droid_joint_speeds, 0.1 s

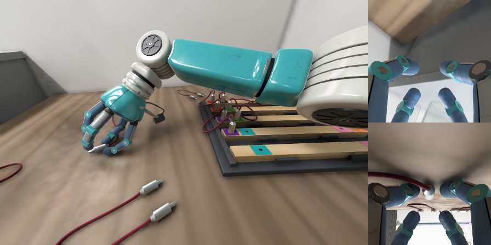R joints 63 3 -52 66 89 -73 -106, 387 159 23, -37 61 -70, -86 7 51, 34, tips 0 -23 123, 24 0 123, 0 24 123, -24 0 123. L joints 124 101 -120 123 -107 64 -117, 464 459 212, 52 23 -82, -81 -16 -56, 34, tips 0 24 123, 24 0 123, 0 -24 123, -24 0 123. Torso joints 367. Base. Head -3 32. Camera 167 -5 200, 85 -4 -52, -5 -100 0

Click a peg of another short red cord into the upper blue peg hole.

[0.00, 0.00, 0.00, 0.00, 0.00, 0.00, 0.00, 0.73, 0.000, 0.000, 0.000, 0.000, 0.000, 0.000, 0.000, 0.000, 0.000, 0.000, 0.000, 0.000, 0.00, 0.00, 0.00, 0.00, 0.00, 0.00, 0.00, 0.73, 0.000, 0.000, 0.000, 0.000, 0.000, 0.000, 0.000, 0.000, 0.000, 0.000, 0.000, 0.000, 0.000, 0.000, 0.000, 0.00, 0.00, 0.00]
